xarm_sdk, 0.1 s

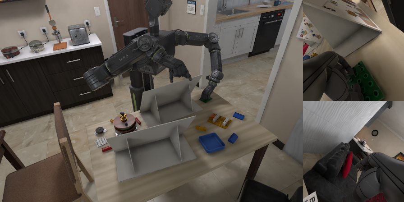R 432 -369 451, 34 0 -94, 94 0 34, 55, tips 12 -7 104, 12 85 105, 5 36 62, -9 34 55, -18 33 50. L 369 160 6, 0 0 -100, 30 95 0, 12, tips 14 -22 91, 15 -56 91, 5 -37 63, -8 -34 56, -18 -33 50. Base. Camera 742 -967 817, -51 64 -57, 81 57 -8
right.set_servo_cartesian([431.9, -369.2, 451.2, 160.3, -0.2, 89.8])
right.set_gripper_position(583)
right.move_thumb(12.2, -7.0, 104.3)
right.move_index(12.4, 85.4, 105.0)
right.move_middle(5.2, 36.4, 62.1)
right.move_ring(-8.6, 34.0, 55.2)
right.move_little(-18.3, 32.8, 49.9)
left.set_servo_cartesian([369.1, 160.1, 5.6, -179.9, -0.2, 162.6])
left.set_gripper_position(124)
left.move_thumb(13.9, -22.1, 90.6)
left.move_index(14.5, -55.9, 91.2)
left.move_middle(5.5, -37.1, 62.6)
left.move_ring(-8.3, -33.7, 56.0)
left.move_little(-17.5, -33.2, 50.3)
base.move(0.0, 0.0, 0.0)

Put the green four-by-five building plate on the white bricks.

right.set_servo_cartesian([431.6, -369.3, 451.2, 160.3, -0.2, 89.8])
right.set_gripper_position(581)
right.move_thumb(12.3, -7.1, 104.4)
right.move_index(12.4, 85.5, 105.2)
right.move_middle(5.2, 36.4, 62.2)
right.move_ring(-8.6, 34.1, 55.2)
right.move_little(-18.2, 32.8, 49.1)
left.set_servo_cartesian([369.2, 159.9, 2.9, -180.0, 0.0, 162.6])
left.set_gripper_position(119)
left.move_thumb(14.1, -23.6, 90.4)
left.move_index(14.4, -55.7, 91.4)
left.move_middle(5.5, -36.7, 62.5)
left.move_ring(-8.3, -34.5, 55.5)
left.move_little(-18.2, -33.2, 50.5)
base.move(-0.1, 0.0, 0.0)
